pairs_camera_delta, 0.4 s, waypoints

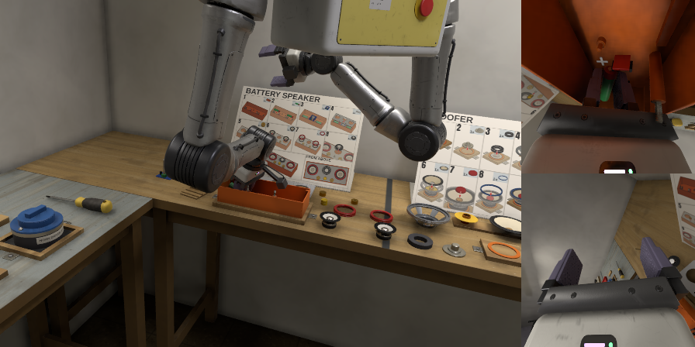R 29 -313 1209, -89 -3 46, 34 65 68, 94. L -53 49 1188, -28 75 61, -59 36 -72, 22. Base. Camera 519, 7 -93 -37

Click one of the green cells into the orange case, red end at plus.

L: position x=+0 y=+0 z=+0 grip=-14 | base forward=+0 left=+0 turn_left=+0.0
